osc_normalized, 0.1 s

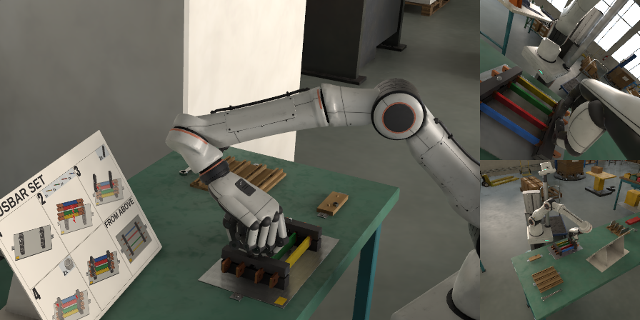R 418 354 918, -6 -3 -100, -94 -34 7, 0, tips 23 51 154, 26 80 157, 9 64 89, -15 60 80, -31 59 73. Base. Camera -545 1387 1772, 64 -65 -41, -70 -72 4

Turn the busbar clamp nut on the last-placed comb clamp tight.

[0.001, 0.001, 0.005, 0.001, 0.002, 0.196, 0.97, 0.000, -0.012, 0.000, 0.000, 0.013, 0.000, 0.000, 0.000, 0.000, 0.000, 0.000, 0.000, 0.000, 0.000, 0.000, 0.000, 0.000, 0.000]
